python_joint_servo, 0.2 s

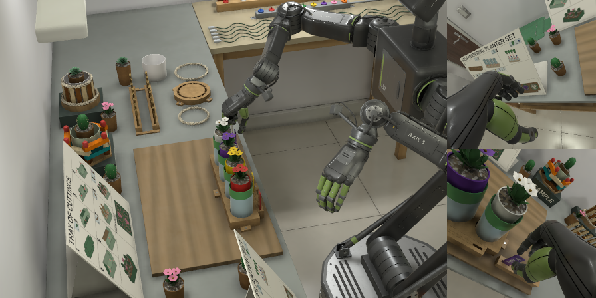R joints 92 43 -100 106 -127 67 -106, 540 -156 103, 0 0 -100, 100 -1 0, 5, tips 15 32 125, 16 61 126, 6 43 74, -10 40 66, -22 38 59. L joints 107 83 -83 123 70 -95 65, 410 401 265, 0 0 -100, -86 -50 0, 66, tips 15 -6 125, 21 -87 126, 4 -88 126, -12 -88 122, -27 -89 109. Torso joints 385. Base. Camera 873 1548 1301, -14 -80 -59, -98 20 -4
right.servo_j([1.601, 0.749, -1.750, 1.849, -2.214, 1.166, -1.856])
right.gripper.move(0.005)
right.move_thumb(0.015, 0.032, 0.125)
right.move_index(0.016, 0.061, 0.126)
right.move_middle(0.006, 0.043, 0.074)
right.move_ring(-0.010, 0.040, 0.066)
right.move_little(-0.022, 0.038, 0.059)
left.servo_j([1.875, 1.457, -1.457, 2.150, 1.218, -1.651, 1.137])
left.gripper.move(0.066)
left.move_thumb(0.015, -0.006, 0.125)
left.move_index(0.021, -0.087, 0.126)
left.move_middle(0.004, -0.088, 0.126)
left.move_ring(-0.012, -0.088, 0.122)
left.move_little(-0.027, -0.089, 0.109)
torso.move(0.385)
base.move(0.000, 0.000, 0.000)

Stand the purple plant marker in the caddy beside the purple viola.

right.gripper.move(0.000)
right.move_thumb(0.015, 0.038, 0.125)
right.move_index(0.016, 0.055, 0.126)
right.move_little(-0.021, 0.038, 0.059)
left.move_thumb(0.015, -0.005, 0.124)
